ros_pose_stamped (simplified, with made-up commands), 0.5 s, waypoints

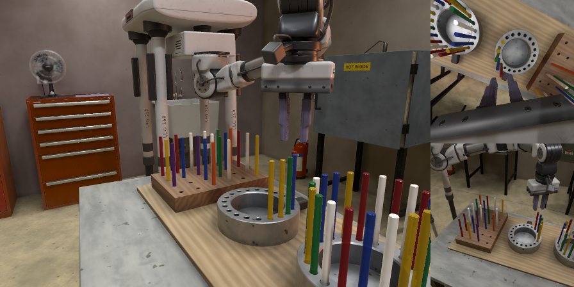R 815 -132 185, 0 0 -100, -81 -58 0, 22. Base. Camera 1190 -480 289, -86 45 -23, 46 89 -2
pose: {position: {x: 0.8155, y: -0.1317, z: 0.1847}, orientation: {x: 0.890, y: -0.457, z: 0.000, w: 0.002}}
gripper: {position: 0.0225}
base: {forward: 0.0000, left: 0.0000, turn_left: 0.000}

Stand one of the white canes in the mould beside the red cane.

pose: {position: {x: 0.7223, y: -0.1482, z: 0.2063}, orientation: {x: 0.922, y: -0.387, z: -0.001, w: 0.002}}
base: {forward: -0.0001, left: 0.0000, turn_left: 0.000}
